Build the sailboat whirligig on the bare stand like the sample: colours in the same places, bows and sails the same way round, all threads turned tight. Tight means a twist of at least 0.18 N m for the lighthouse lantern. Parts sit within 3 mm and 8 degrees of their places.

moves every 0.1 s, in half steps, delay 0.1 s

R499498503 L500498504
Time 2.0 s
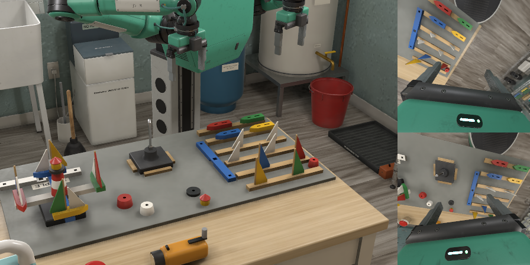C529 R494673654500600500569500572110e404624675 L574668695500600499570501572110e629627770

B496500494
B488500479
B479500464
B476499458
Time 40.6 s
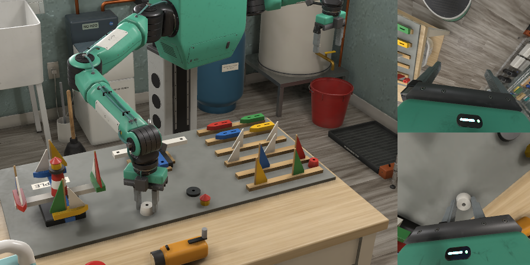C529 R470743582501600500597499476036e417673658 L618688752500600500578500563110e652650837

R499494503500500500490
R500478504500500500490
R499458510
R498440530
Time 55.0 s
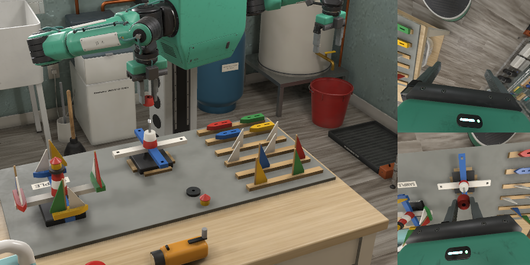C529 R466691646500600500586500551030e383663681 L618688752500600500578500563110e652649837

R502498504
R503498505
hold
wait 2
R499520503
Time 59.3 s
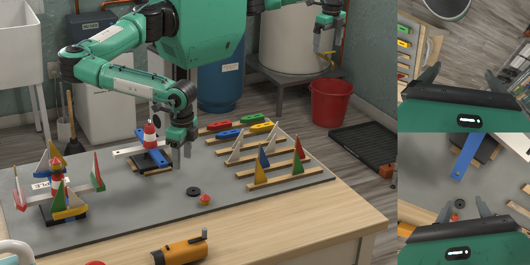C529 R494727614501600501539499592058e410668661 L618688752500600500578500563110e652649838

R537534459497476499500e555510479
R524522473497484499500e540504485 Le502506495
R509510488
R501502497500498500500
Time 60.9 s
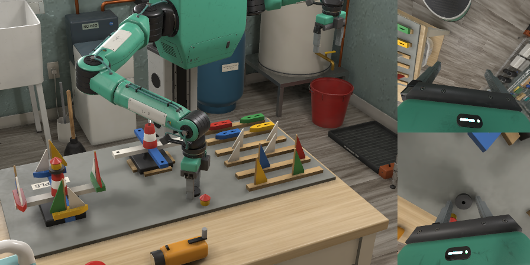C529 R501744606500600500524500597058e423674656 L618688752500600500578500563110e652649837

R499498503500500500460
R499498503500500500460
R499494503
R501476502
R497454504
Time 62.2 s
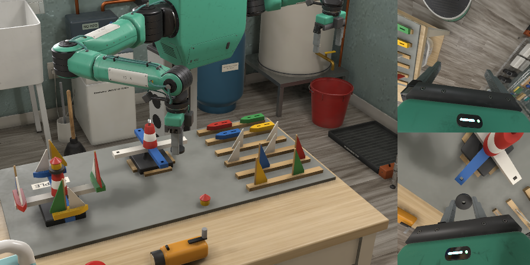C529 R487716622500600499517501598040e404665665 L618688752500600500578500563110e652650837

R444432565500492500500
R444432565500492500500
R447434566503492501500
R451438561503492501500
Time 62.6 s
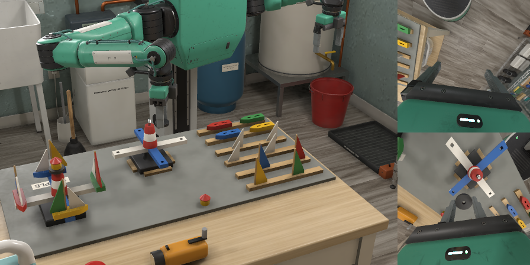C529 R475701636500600499511501599040e391663674 L618688752500600500578500563110e652650837

R461450546
R476466531500496500500
R489482517
R495492507
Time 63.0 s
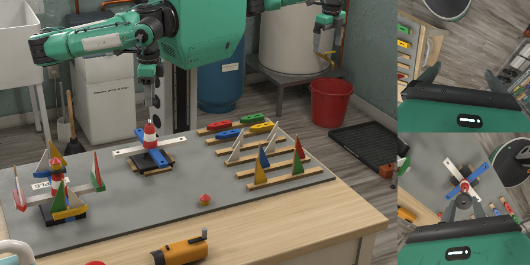C529 R467691646500600499507501600040e384663680 L618688752500600500578500563110e652650837

hold
hold
hold
R499514503
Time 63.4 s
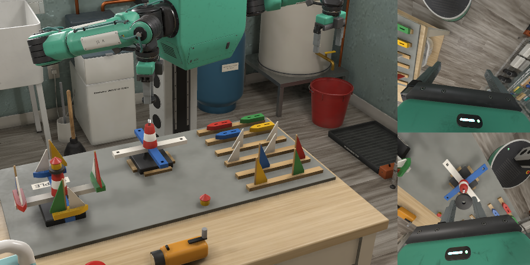C529 R466690646500600500507500600040e384663681 L618688752500600500578500563110e652650837

R499530503501500502500
R499542503
R499548503
R499544503
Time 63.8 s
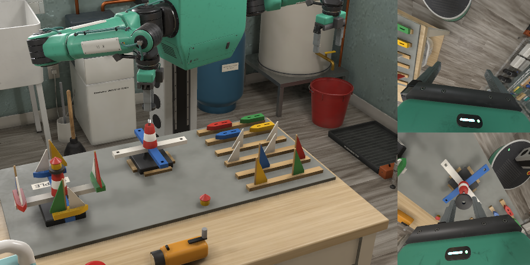C529 R466697646499600500507500600040e383664681 L618688752500600500578500563110e652650837

R499532503
R499520503
R499514503
R499512503
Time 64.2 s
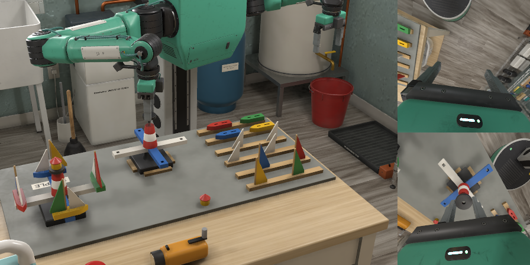C529 R466704647500600500507500600040e382664683 L618688752500600500578500563110e652650837

R499512503
hold
hold
hold
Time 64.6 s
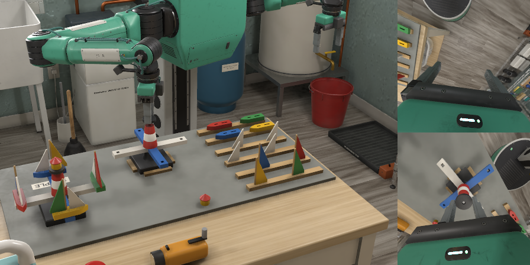C529 R466707647500600500507500600040e381665683 L618688752500600500578500563110e652650837

R499506503
R499514503
R501516502
R501514502
R499510503
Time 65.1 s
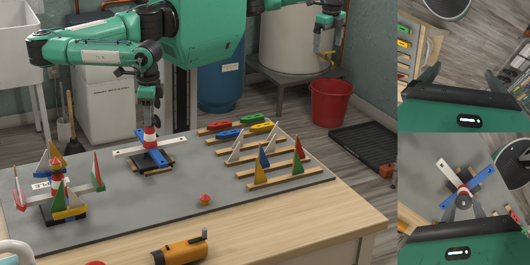C529 R466709647500600500507500600040e381665683 L618688752500600500578500563110e652650837

R499504503500500500514
R499500503
hold
hold
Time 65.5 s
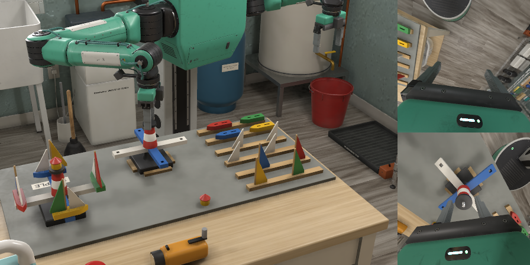C529 R466711647500600500507500600054e381665684 L618688752500600500578500563110e652650837

R501494502
R499478503
R501462502
R508450493500496500500
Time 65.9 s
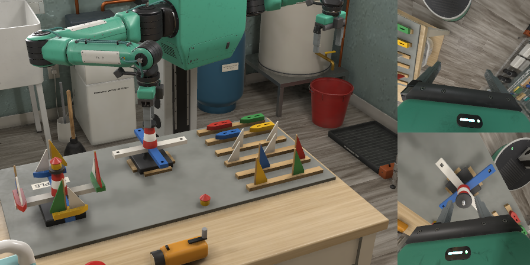C529 R466708647500600500507500600054e381665683 L618688752500600500578500563110e652650837

R516450480500490500493
R534476458500480500500e542490461
R551508440500472500500e557490450
R559532429500466500500e563496445
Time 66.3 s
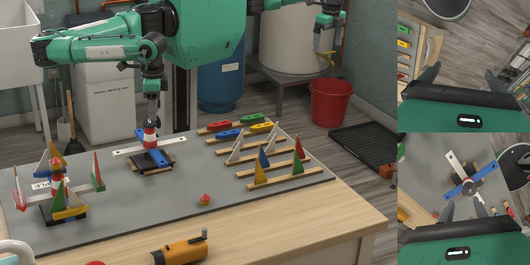C529 R470701642500600501498499600047e386663678 L618688752500600500578500563110e652650837

R560546426498464501500e567504447
R561552428497464499500e569506451
R561554428499464498500e573508453
R560554426499466498500
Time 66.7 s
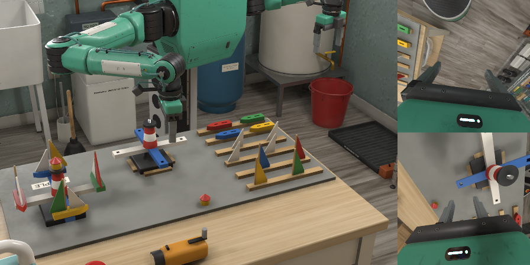C529 R483710625499600501473499596047e400663667 L618688752500600500578500563110e652649837

R560554426497466499500
R559554429497464499500
R559554429497464499500
R557552430497466499500
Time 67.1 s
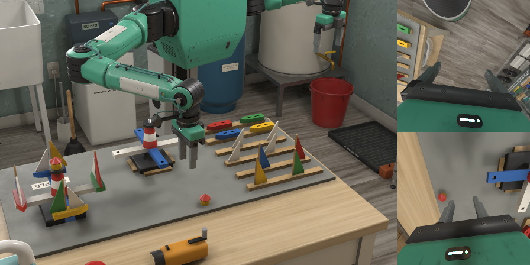C529 R497722609500600501448499586047e417667658 L618688752500600500578500563110e652649837

R553548434498468501500e589516476
R541536450498476501500e576508481
R526524468497484499500
R510510485
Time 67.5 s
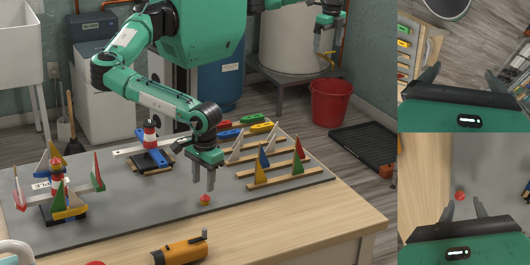C529 R509733594499600501430499571047e435670652 L618688752500600500578500563110e652649838

R501498497499498498500
hold
hold
R501520502
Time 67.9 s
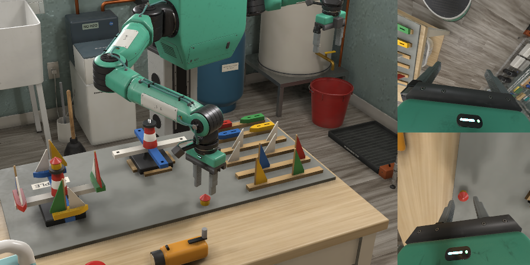C529 R510733593500600501428500569047e437670652 L618688752500600500578500563110e652650838

R501538502498500501500
R501544502
R500538500
R498524501
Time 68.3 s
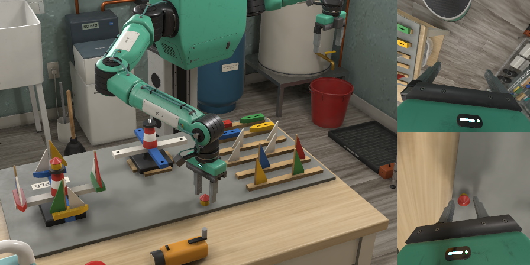C529 R510741593500600500428500569047e438673652 L618688752500600500578500563110e652650838

R499508503500500500460
R499500503500500500460
R499498503500500500461
hold
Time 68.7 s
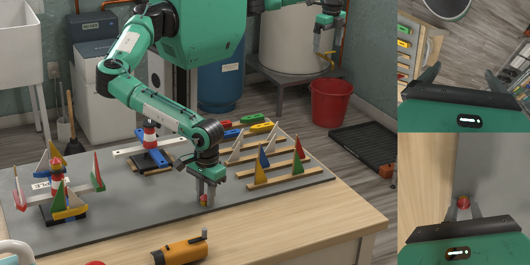C529 R510744593500600500428500569030e439675652 L618688752500600500578500563110e652650837

R499494503
R497476504500498500500
R493454508500494500500
R481442524500484500500
R469440542500470500500
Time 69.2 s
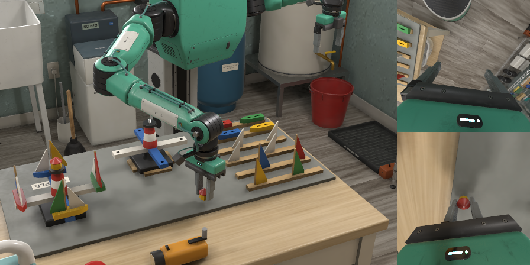C529 R509739593500600500427500568029e437673652 L618688752500600500578500563110e652650837

R454442557500458500500e428476519
R444442569502450499500e423472522
R440442574502446499500
R441442576503444501500
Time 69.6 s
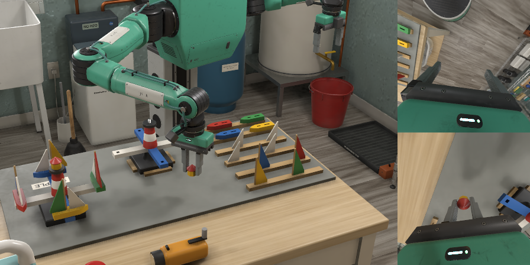C529 R500727605500600499410500544029e422668656 L618688752500600500578500563110e652650838

R443440575503444501500
R442440573500444500500
R440440574500444500500
R441440576503444501500
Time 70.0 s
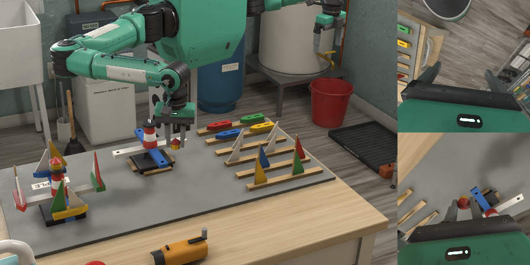C529 R486713622500600499400500498029e404665664 L618688752500600500578500563110e652650837

R443442575503444501500
R442442573503446501500
R446446568503450501500
R453452560502456499500
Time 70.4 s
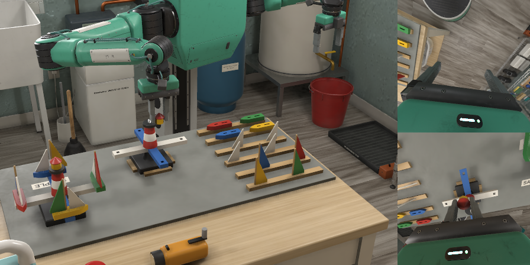C529 R473700638500600499409500458029e391664674 L618688752500600500578500563110e652650837

R468464545500466500500
R480476529501478502500
R490488515503490501500
R496494505
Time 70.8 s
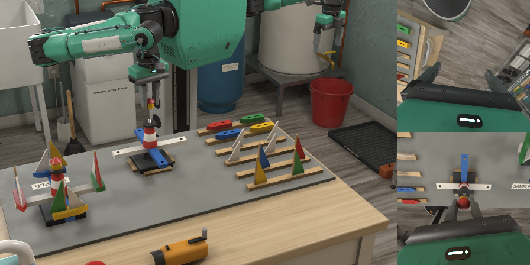C529 R467694646500600499420499440029e384664681 L618688752500600500578500563110e652650837

R497498504500500500500
R499498503
hold
hold
R499516503
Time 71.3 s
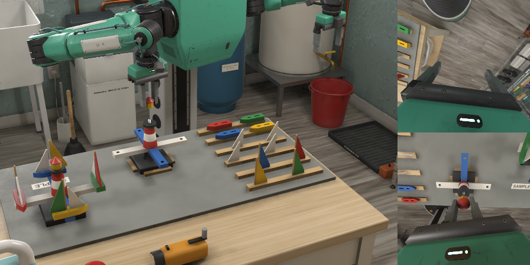C529 R466694646500600500421500439029e383664681 L618688752500600500578500563110e652650837

R497534504499498498500
R497540504
R499536503497500499500
R499526503
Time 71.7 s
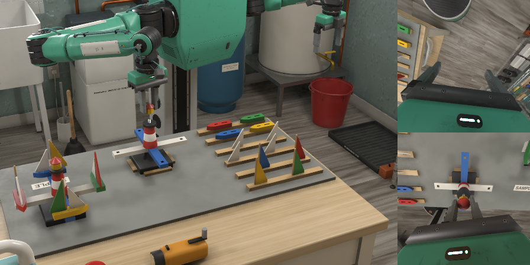C529 R466700646501600500421500438029e382664683 L618688752500600500578500563110e652650837

R501514502
R502510504
R499510503
R499510503
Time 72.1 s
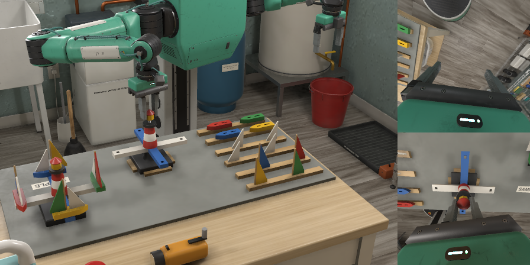C529 R466705647501600499421500439030e381665683 L618688752500600500578500563110e652650837

R499512503
hold
hold
R501500502500528500500
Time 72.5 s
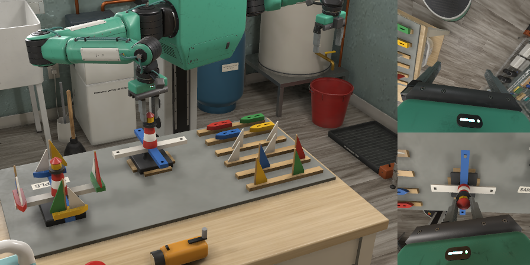C529 R466706647501600499421500439029e381665684 L618688752500600500578500563110e652650837

R501500502502558499500
R501500502502582499500
R501500502500600500500
R500500500499610498500
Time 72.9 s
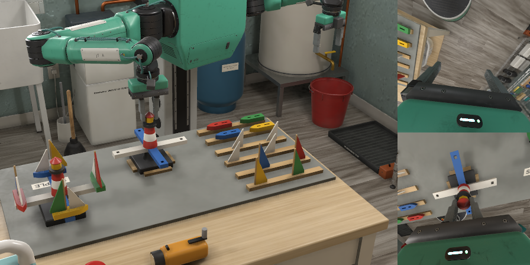C529 R466706647500600499407500463029e381665683 L618688752500600500578500563110e652650837

R498500501499610498500
R498500501500610500500
R498500501502612499500
R498500501501612497500
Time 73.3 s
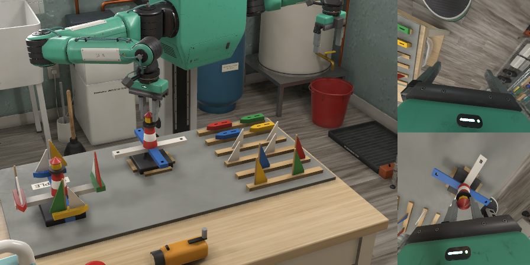C529 R466707647500600499414500550029e381665683 L618688752500600500578500563110e652650837

R498502501500610500500
R498502501500610500500
R498502501500610500500
R499502503500610500500
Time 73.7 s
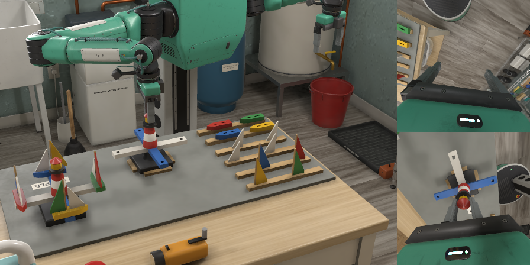C529 R467707647501600500479500598029e381665684 L618688752500600500578500563110e652650837

R497502504500610500500
R497502504502610499500
R497502504502610499500
R497502504502610499500
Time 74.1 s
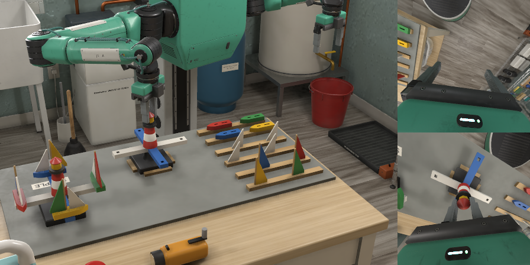C529 R467707646501600499557500582029e381665684 L618688752500600500578500563110e652650837

R497502504502610499500
R500502504502610499500
R500502504501610497500
R500502504501608497500
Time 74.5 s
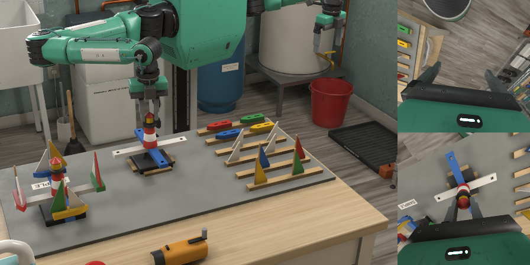C529 R466707646500600499599500514029e381665684 L618688752500600500578500563110e652650837

R500502504501610497500
R500502504501610497500
R500502504501610497500
R500502504501610497500
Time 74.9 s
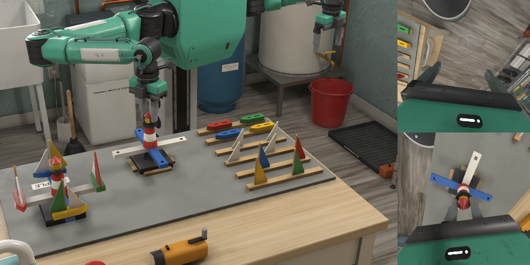C529 R466707646501600499578499437029e381665684 L618688752500600500578500563110e652650837

R500502504502606499500
R500500504500590500500
R501500502500570500500
R501500502500540500500
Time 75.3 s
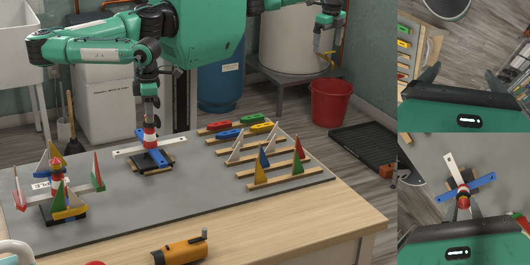C529 R466707647501600499513499401029e381665684 L618688752500600500578500563110e652650837

R501500502500514500500
hold
hold
R501500502500500500510
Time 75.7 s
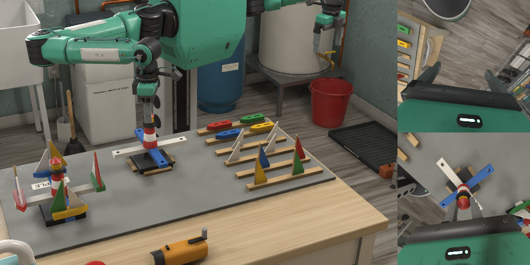C529 R466707647501600499495499400029e381665684 L618688752500600500578500563110e652650837

hold
hold
hold
R500498504500486500500
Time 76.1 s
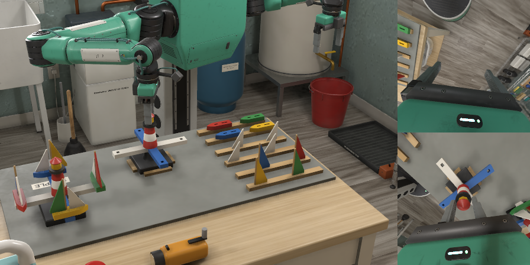C529 R466707646501600499495499400039e381665684 L618688752500600500578500563110e652650837

R500498504500460500500
R499498503500432500500
R498498501500408500500
R499498503500396500500
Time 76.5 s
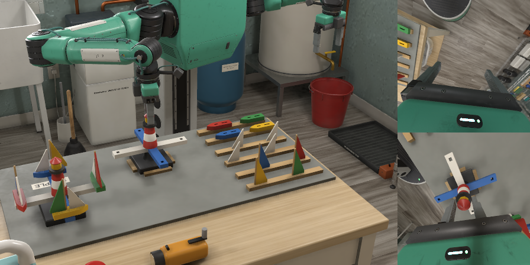C529 R466707647501600499532499405039e381665684 L618688752500600500578500563110e652650837

R499498503500392500500
R499498503498390501500
R499498503498390501500
R499498503500392500500
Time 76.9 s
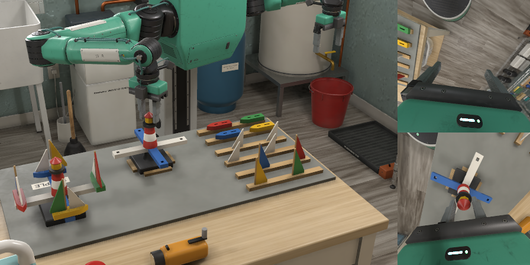C529 R466707647501600500586499449039e381665684 L618688752500600500578500563110e652650837

R501498502500392500500
R501498502500390500500
R499498503500390500500
R499498503498392501500
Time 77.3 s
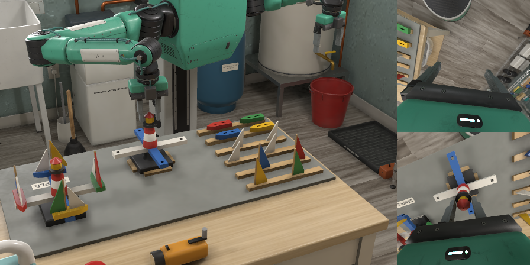C529 R466707647501600500592499538039e381665684 L618688752500600500578500563110e652650837

R499498503498392501500
R499498503500390500500
R499498503500390500500
R499498503498392501500
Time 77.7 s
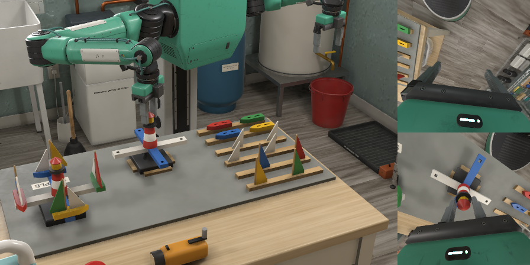C529 R466707647501600500535500594039e381665684 L618688752500600500578500563110e652650837

R501498502498392501500
R501498502500392500500
R499498503500392500500
R499498503498390501500
